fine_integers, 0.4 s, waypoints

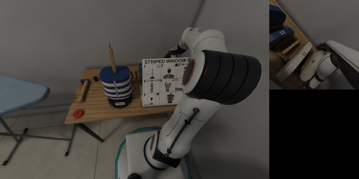R 615 -246 81, -8 -22 -97, 99 10 -10, 136, tips 21 -23 171, 32 169 167, 6 160 175, -21 180 159, -46 152 143. Base. Camera 18 146 538, 64 -8 -76, -13 -99 0
61490,-24617,8069,20269,22568,-3288,13630,2099,-2339,17077,3242,16924,16735,590,16034,17518,-2099,17987,15918,-4577,15230,14274,0,0,0

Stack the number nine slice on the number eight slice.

61465,-24620,8579,20358,22526,-3319,13630,2022,-1516,17357,3251,16938,16728,573,14867,17748,-2109,18007,15906,-4650,15528,14047,6,4,1
